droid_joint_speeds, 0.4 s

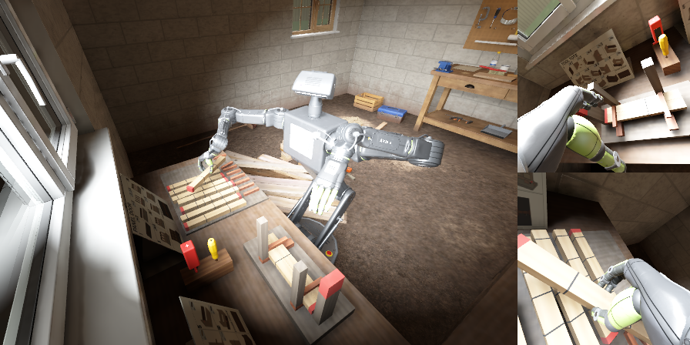R joints 89 54 -93 108 54 -101 113, 498 -324 127, 1 0 -100, 49 -87 0, 30, tips 15 25 124, 24 69 125, 6 69 125, -10 42 56, -22 42 51. L joints 8 110 23 117 95 -81 48, 386 382 360, -1 0 -100, -97 -26 0, 96, tips 15 12 123, 21 -106 124, 4 -106 125, -13 -107 122, -28 -104 102. Torso joints 410. Base. Camera 882 740 896, -46 -66 -59, -81 59 -3

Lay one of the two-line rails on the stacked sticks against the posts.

[0.00, -0.53, 0.03, 0.26, 0.04, -0.16, 0.16, 0.85, 0.000, 0.000, 0.000, 0.000, 0.000, 0.000, 0.000, 0.000, 0.000, 0.000, 0.000, 0.000, 0.000, 0.000, 0.000, 0.00, -0.02, -0.01, 0.02, -0.02, 0.00, 0.01, 0.00, 0.000, 0.000, 0.000, 0.000, 0.000, 0.000, 0.000, 0.000, 0.000, 0.000, 0.000, 0.000, 0.000, 0.000, 0.000, 0.007, 0.000, 0.000, 0.000]
